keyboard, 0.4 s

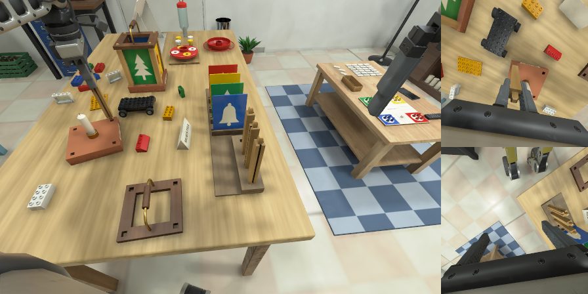R 254 147 187, 0 100 0, -96 0 28, 110. L -377 300 528, 0 100 1, 39 1 -92, 20. Base. Head 16 48. Camera 1258, 0 74 67, 100 0 0

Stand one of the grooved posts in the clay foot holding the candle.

L> f19 x10
